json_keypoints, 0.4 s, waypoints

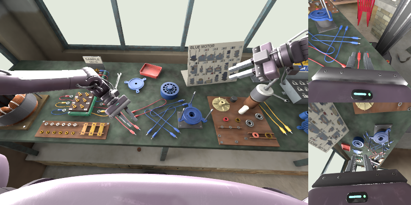R 510 -285 255, 28 61 -74, -96 10 -28, 24. L 398 115 42, -48 -67 -56, -81 58 0, 24. Base. Head 2 55. Camera 128 2 589, 58 2 -82, 4 -100 0
{"right": {"points": [476.8, -357.9, 343.8, 531.0, -286.7, 261.0, 489.2, -282.4, 248.8]}, "left": {"points": [456.2, 195.9, 108.7, 380.5, 127.7, 41.8, 416.0, 102.2, 41.8]}, "base": [0.0, 0.0, 0.000], "head": [0.036, 0.953]}

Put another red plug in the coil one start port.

{"right": {"points": [477.0, -357.7, 343.8, 531.2, -286.5, 260.9, 489.4, -282.2, 248.8]}, "left": {"points": [449.4, 185.3, 81.6, 374.0, 117.1, 14.2, 409.7, 91.9, 13.9]}, "base": [0.0, 0.1, 0.000], "head": [0.037, 0.953]}
